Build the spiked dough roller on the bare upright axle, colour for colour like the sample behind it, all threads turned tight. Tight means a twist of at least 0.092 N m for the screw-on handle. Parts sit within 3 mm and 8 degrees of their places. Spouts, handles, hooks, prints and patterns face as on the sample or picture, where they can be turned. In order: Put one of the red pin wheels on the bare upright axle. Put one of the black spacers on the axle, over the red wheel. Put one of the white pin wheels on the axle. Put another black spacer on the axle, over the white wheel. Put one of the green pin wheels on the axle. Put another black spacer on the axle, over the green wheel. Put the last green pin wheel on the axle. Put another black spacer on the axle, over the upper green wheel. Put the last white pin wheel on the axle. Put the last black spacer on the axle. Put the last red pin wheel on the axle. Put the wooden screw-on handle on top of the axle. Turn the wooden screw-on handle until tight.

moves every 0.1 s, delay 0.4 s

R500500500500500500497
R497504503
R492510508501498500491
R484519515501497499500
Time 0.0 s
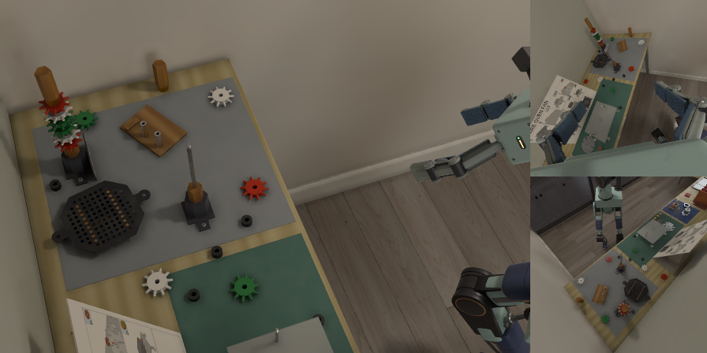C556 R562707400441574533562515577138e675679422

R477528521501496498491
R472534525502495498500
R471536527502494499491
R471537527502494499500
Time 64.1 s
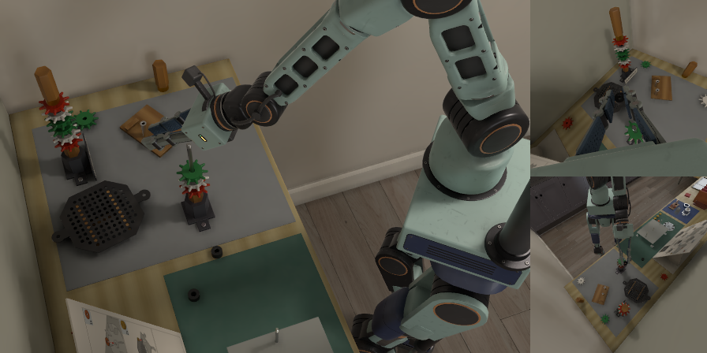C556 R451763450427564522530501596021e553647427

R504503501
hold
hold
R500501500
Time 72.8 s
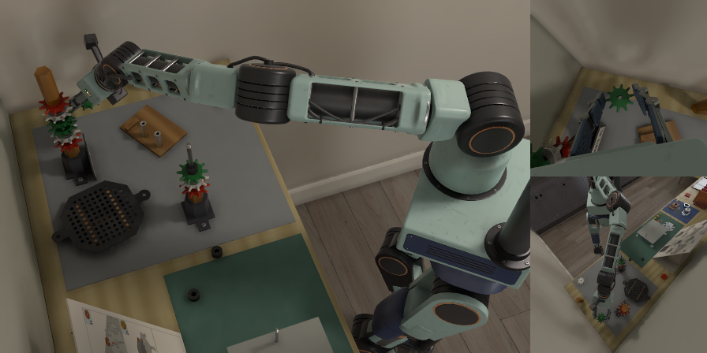C556 R400806512452578539565502576061e499717436

R533474469500492499500
R532475470500492499500
R532476469499492499500
R533476469499493499500
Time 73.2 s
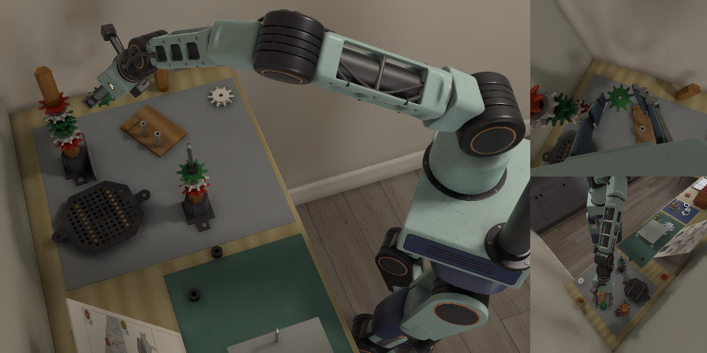C556 R413792500447578534556502583061e508688433

R533476468499492499500
R533477467500492499500
R533478468500492499500
R533479466499492499500
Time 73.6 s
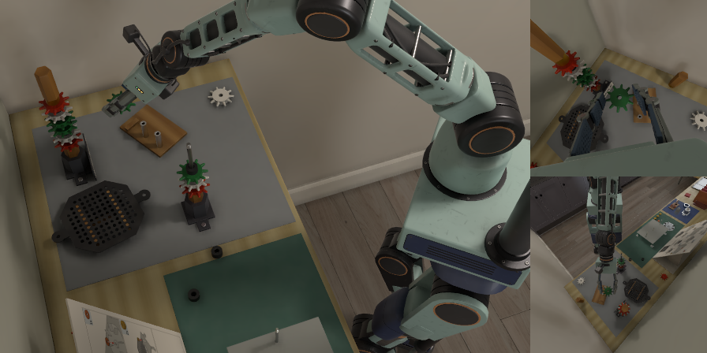C556 R427780486444578527545501589061e524667435

R533480467499493499500
R534482467500493500500
R533488468500494500500
R530494471499496499500
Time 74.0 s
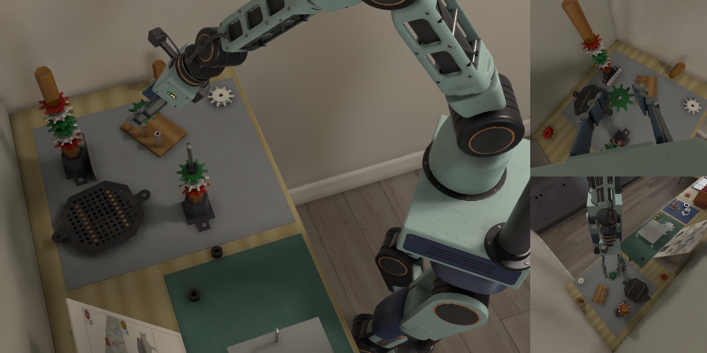C556 R442769471441578521533500594061e542653435

R522500479
R513503488
R506504495
R502503498
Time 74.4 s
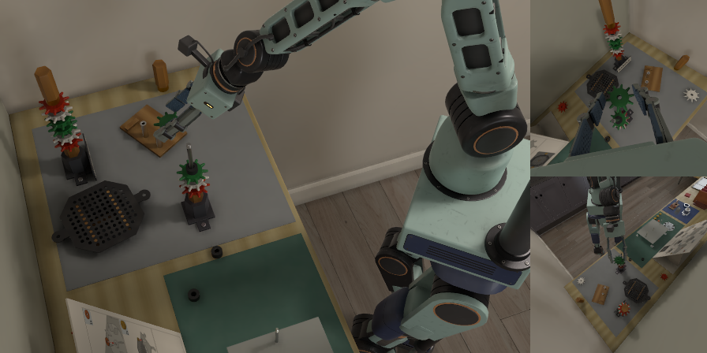C556 R456761456439578514523500597061e559645432

R501502499
hold
hold
hold
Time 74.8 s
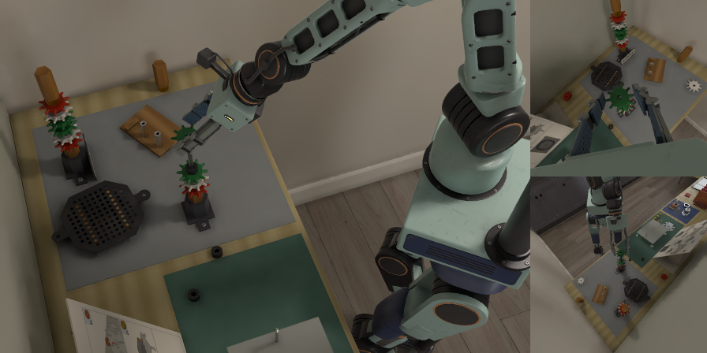C556 R463762450440579513522501598061e565643429

R499500499
R499502498
R500505498
R500507499
R500510500500499501500
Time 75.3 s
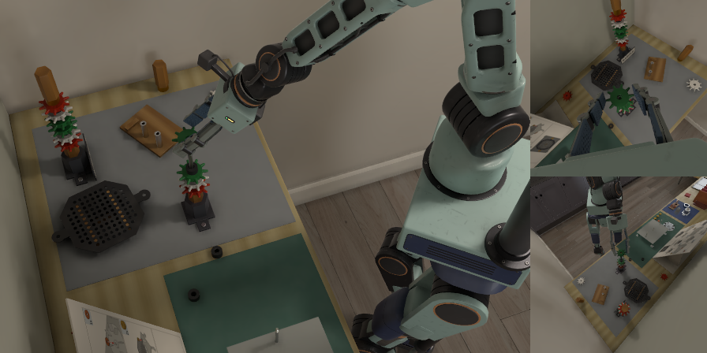C556 R464762449440579513522501598061e565643429

R500514500
R500522500
R500530499
R499530499
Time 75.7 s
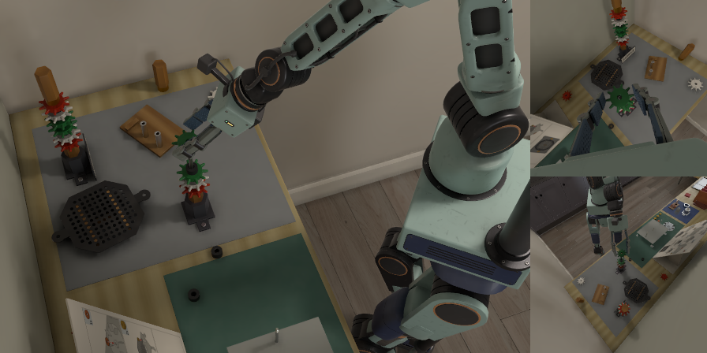C556 R463764449440579513522501598061e563644431

R500527499
R501518499
R500510499500500500515
hold
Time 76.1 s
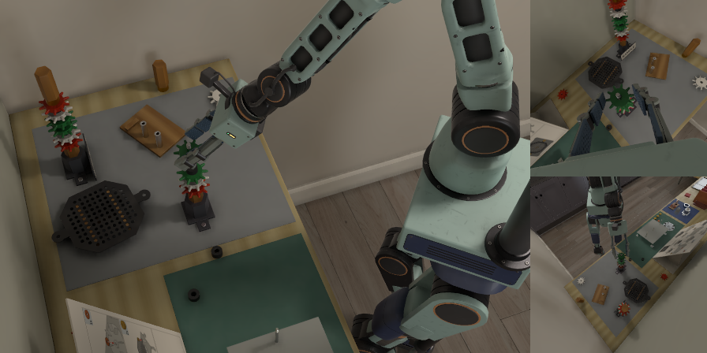C556 R463773449439578513521501598061e556646439

R500501500
hold
hold
hold
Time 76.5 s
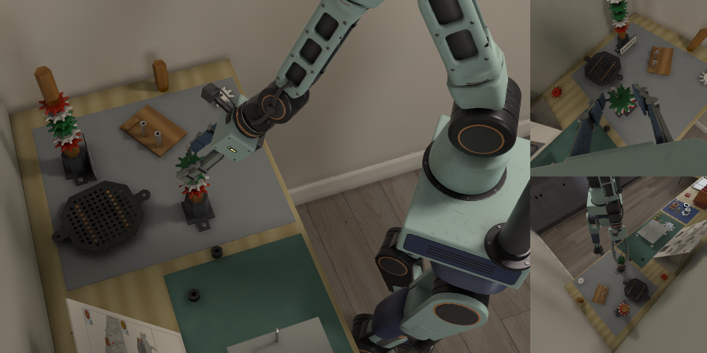C556 R463782449439578513521501598063e548650444

R501491500
R502481500
R504468500
R504462500
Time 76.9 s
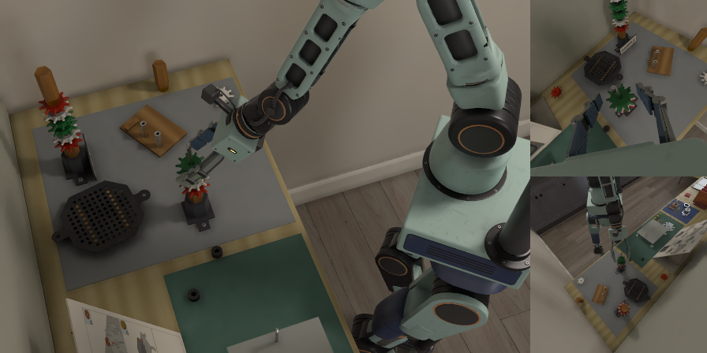C556 R463782449439578513521501598077e548650444

R502473498e526490488
R500491498e508497501
Re501500508
Re500501510
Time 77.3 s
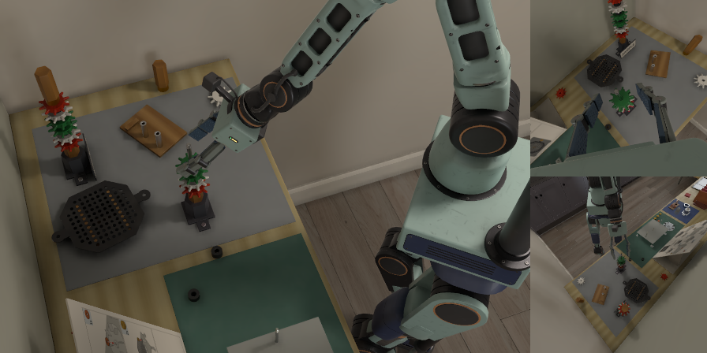C556 R465772449439578513521501598077e555646440

Re500501510
Re500501511
Re500501512
Re501501512
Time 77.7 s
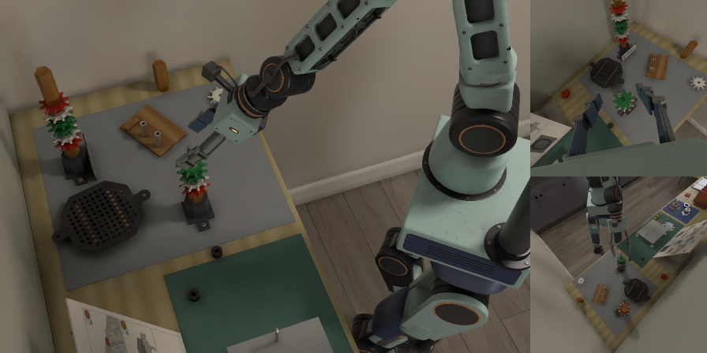C556 R465768448439578513521501598077e562644439

Re501502513
Re500502514
Re500502516
R499500500e500503518
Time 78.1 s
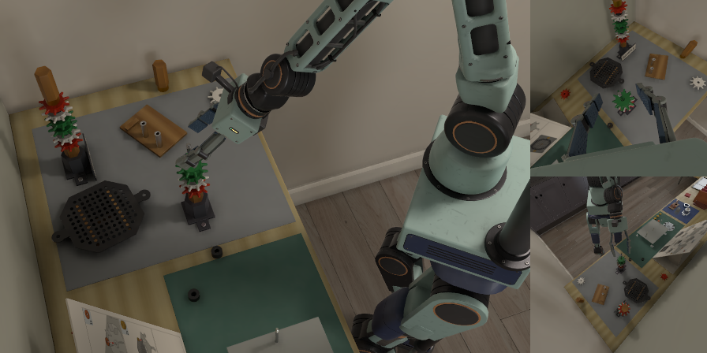C556 R465768448439578513521500598077e562644444

Re501505520
Re501505521
Re500506524
R499488497500500500497e509499509
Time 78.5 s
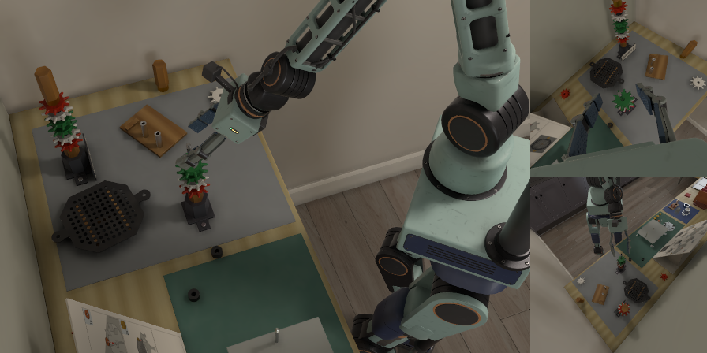C556 R465768448439578513521500598077e563645450

R498468492500499500500e524490487
R495466480500498500491e520491484
R489485465500497500500e494501499
R491510459499497499492e475509508
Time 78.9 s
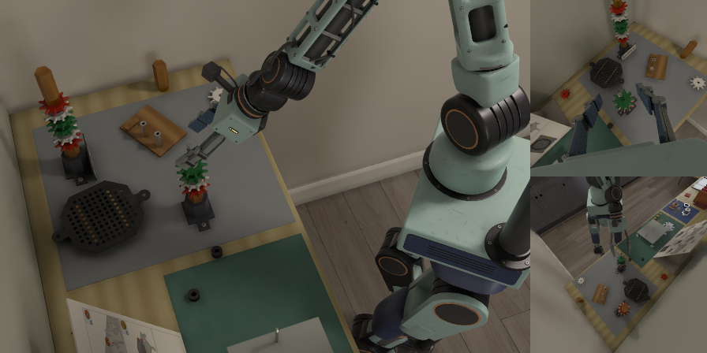C556 R465767448440579513521500598077e563647459

R503529464499497499500e469512509
R516539473500497500491e468515512
R523542483500496500500e469518517
R525545488500496499491e467523523
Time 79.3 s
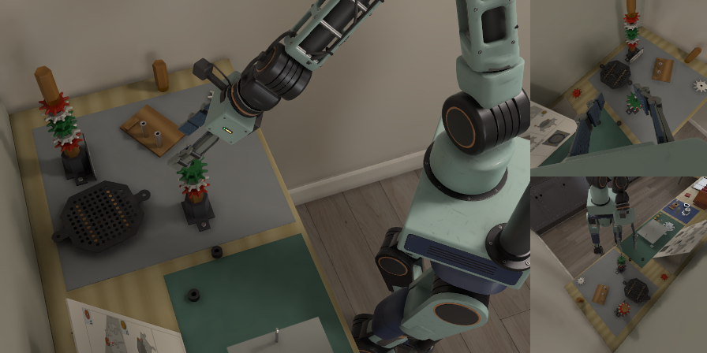C556 R462758437440579511518500598065e567645456

R525547491500496499500
R522547492499497500494
R518549493499497500500
R511548495500498499500
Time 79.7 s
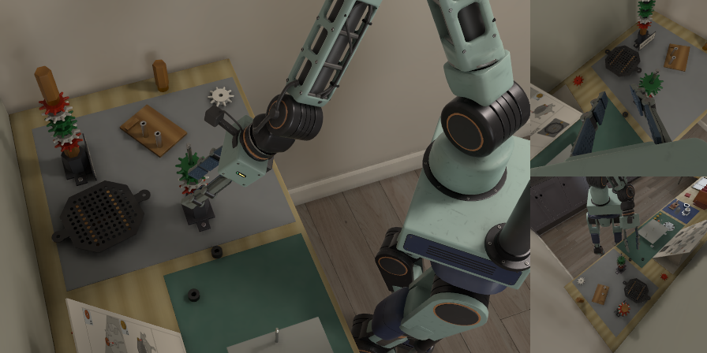C556 R469774427440579508514500599050e553652461

R505546496
R502538498
R500526500
R499513501
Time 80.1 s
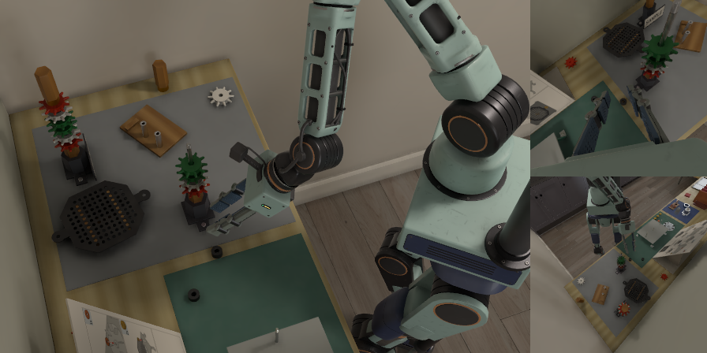C556 R477795424439579505509501600040e535668472

R499507500
R499503500
R499501500
hold
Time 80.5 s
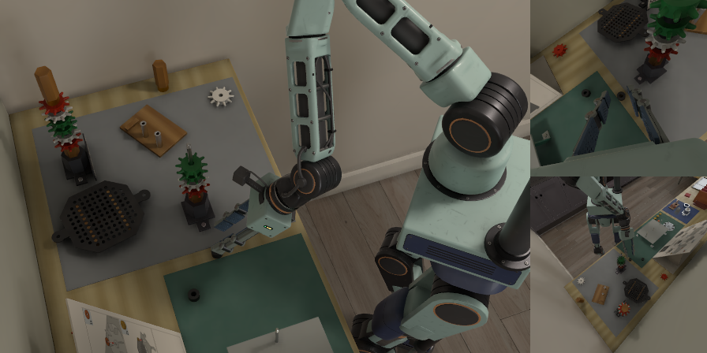C556 R478810423440580505509500600040e522685475

hold
R498508500e495511503
R495516500e491520504
R494521500
R494521500
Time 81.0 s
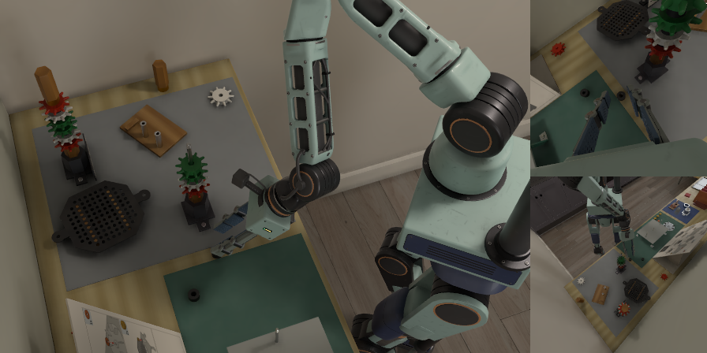C556 R477811423440580505509500600040e520687475

R496516500
R498511500
R499505500
hold
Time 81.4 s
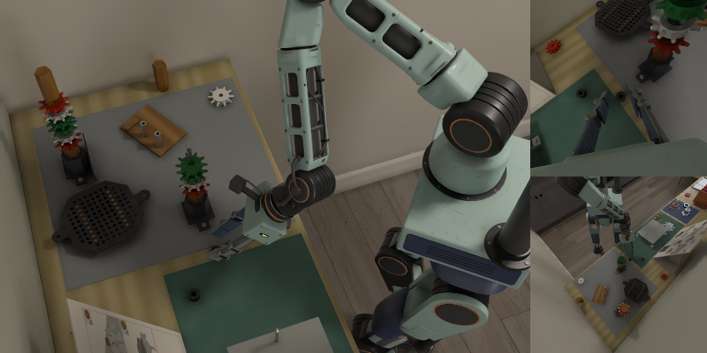C556 R476817423440580505509500600040e517694476

hold
R500500500500500500475
hold
hold
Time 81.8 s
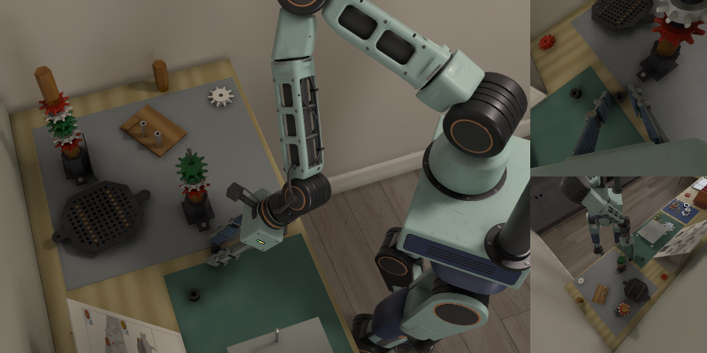C556 R474822423440580505509500600040e515699476

hold
hold
hold
hold
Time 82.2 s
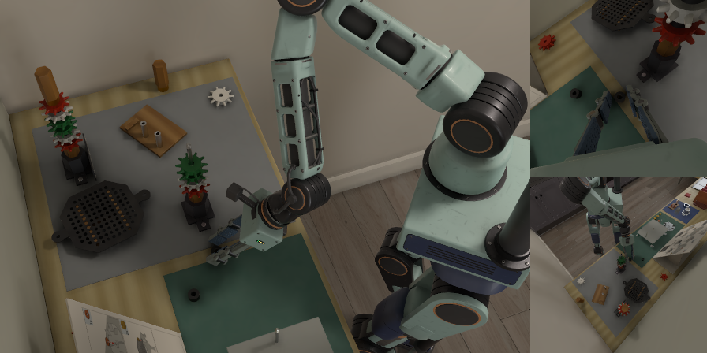C556 R474822423440580505509500600029e515699476

hold
R500491500
R500480500
R500467501500501500500
R499457503500502500500e525455497
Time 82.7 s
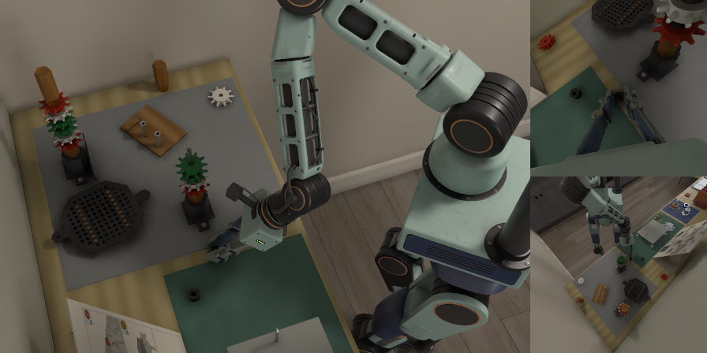C556 R474822423440580505509500600021e515699476

R498450505500502500500e533448495
R497448507500503500500e540445491
R496447509500503500500e546445486
R495448512500503500500e551448482
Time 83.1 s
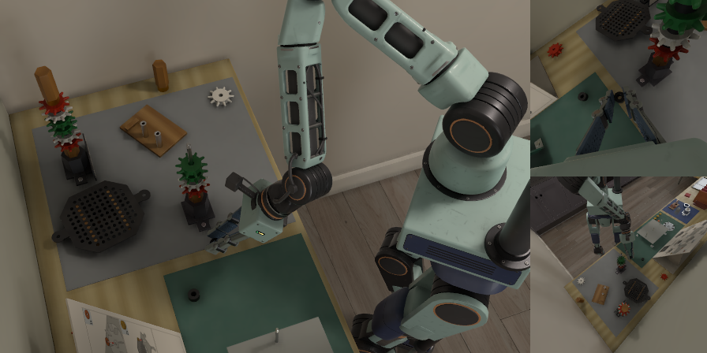C556 R474811423440580506510501599021e519691475

R493450515500503500500e554453477
R491451519500503500500e555458471
R490453522501503500500e553465466
R489455526501503500500e547474466
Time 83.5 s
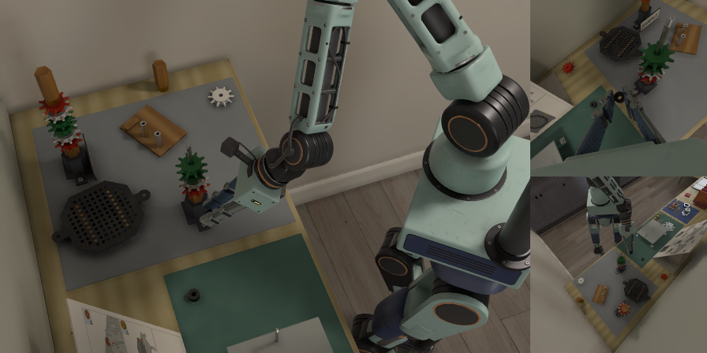C556 R473789427440580508514501599021e536667471

R487466530500503500500
R485477533
R488490527500501501500
R493501516
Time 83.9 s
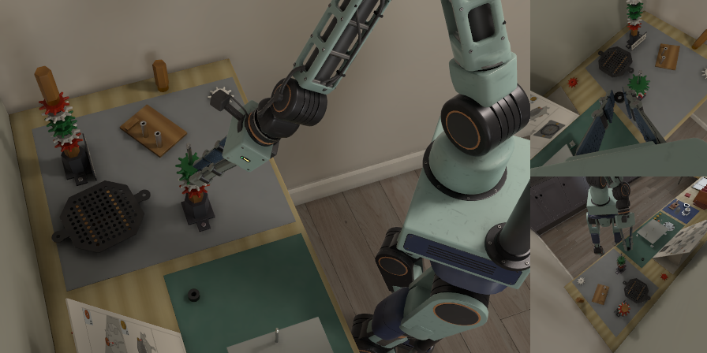C556 R470768436441580511518500598021e560648459

R497503509
R498503505
hold
hold
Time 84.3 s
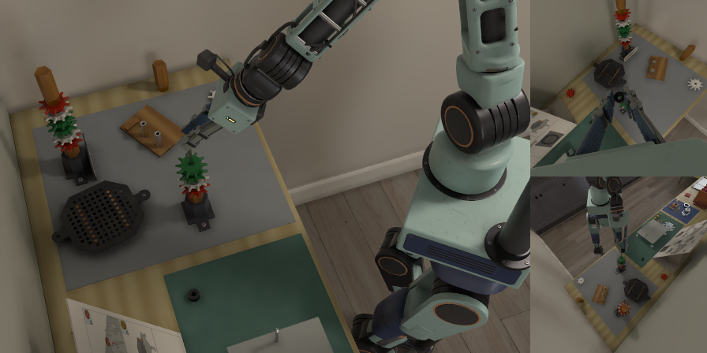C556 R465760447441580512521501598021e569645455

hold
hold
hold
R500503500
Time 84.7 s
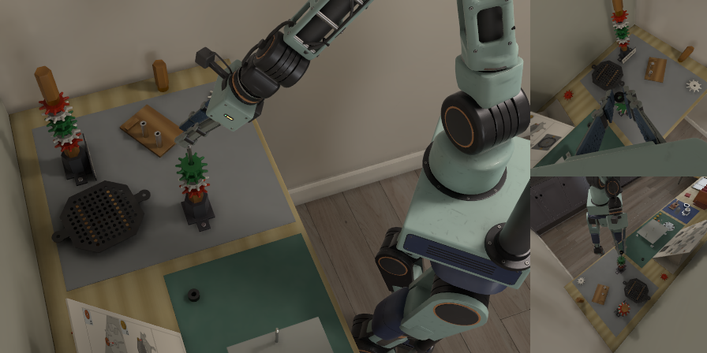C556 R464761449441580512521500598021e568645457

R500506500
R500508500
R500509500
R500510500
R500512500
R500519500
